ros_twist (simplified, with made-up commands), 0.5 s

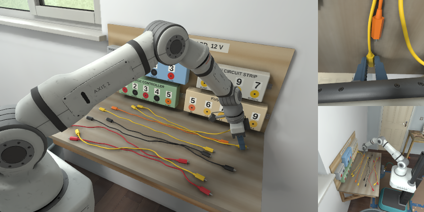R 690 -373 22, 12 -39 -91, 95 31 -1, 15. Camera -70 -435 547, 75 47 -48, 55 -83 6

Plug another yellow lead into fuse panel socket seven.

twist: {linear: {x: -0.033, y: 0.082, z: 0.156}, angular: {x: 0.00, y: -0.01, z: 0.68}}
gripper: {position: 0.000}
